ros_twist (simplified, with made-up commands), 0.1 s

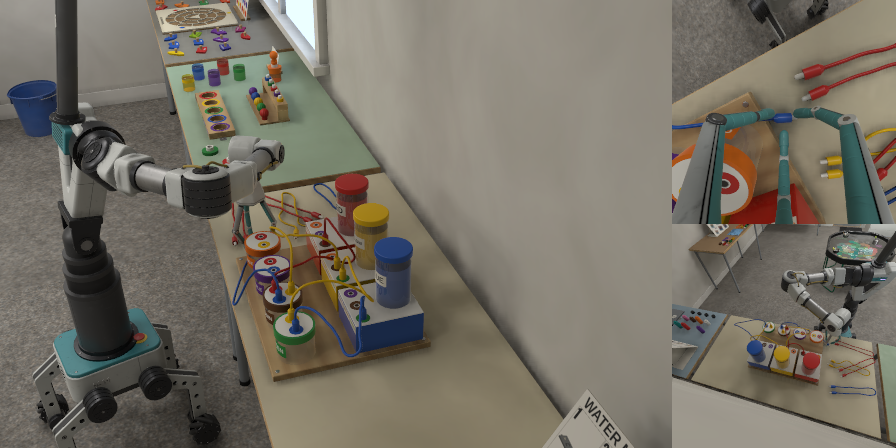R 410 -291 31, 0 0 -100, 94 34 0, 34, tips 0 -23 200, 20 12 199, -20 12 199. Base. Camera -270 -1954 1224, 42 73 -54, 86 -51 -3

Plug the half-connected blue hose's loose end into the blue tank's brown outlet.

twist: {linear: {x: 0.001, y: 0.006, z: -0.039}, angular: {x: 0.00, y: 0.00, z: 0.00}}
gripper: {position: 0.031}
thumb: {thumb_x: 0.000, thumb_y: 0.020, thumb_z: -0.001}
index: {index_x: -0.020, index_y: -0.011, index_z: 0.000}
middle: {middle_x: 0.023, middle_y: -0.013, middle_z: 0.001}
cmd_vel: {linear: {x: 0.000, y: 0.000}, angular: {z: 0.00}}
